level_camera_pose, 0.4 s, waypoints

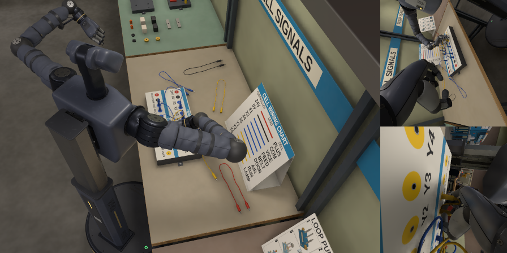R -121 1329 993, -60 60 53, -68 -4 -73, 0, tips 15 37 106, 19 57 109, 7 45 63, -10 43 56, -22 42 51. L -445 1095 1406, 52 82 23, -45 3 89, 13, tips 18 -28 107, 17 -67 108, 6 -43 75, -10 -40 66, -22 -39 60. Base. Camera 1385, 1 79 61, 100 -1 0
R470832498440560553432496427000t500500500i500500500m500500500r500500500l500500500 L389774601552582523455503589013t500500500i500500500m500500500r500500500l500500500 B500500500

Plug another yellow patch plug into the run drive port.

R471827497440560553432496427016t503490502i498512498m499500510r500498507l501498506 L389774601552583523455503589013l500499499
